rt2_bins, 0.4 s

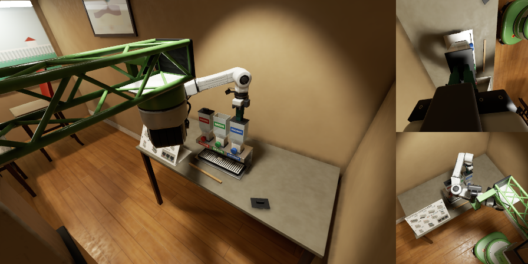R 823 -9 393, 0 0 -100, -100 -1 0, 13. Base. Camera 31 -394 890, 62 55 -55, 62 -78 -8

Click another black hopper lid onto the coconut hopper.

0 128 129 119 128 128 130 255 128 128 128
